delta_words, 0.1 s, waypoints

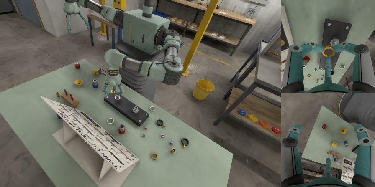R -394 376 943, 0 100 0, 80 0 -60, 142, tips 0 -82 147, 71 41 147, -71 41 147. L -85 574 553, 0 100 0, -5 0 100, 28, tips 0 23 131, 18 -11 131, -19 -10 131. Base. Camera 685, 10 71 70, 99 -13 0

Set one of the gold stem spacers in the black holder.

R right 4 up 2 near 1 tipaway 0 L right 4 near 1 tipaway 0 close 15t500494497i492505495m508504495 B500501500
